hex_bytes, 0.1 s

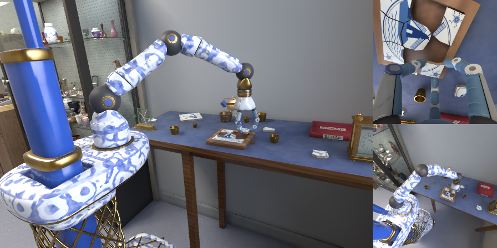R 235 353 961, -1 100 0, 68 0 73, 44, tips 0 -30 146, 26 15 147, -26 15 147. Base. Camera 399, -2 31 95, 100 8 0

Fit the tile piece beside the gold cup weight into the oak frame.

7F580280680B7E7817CA68008008007FD8017F3800800800800800800
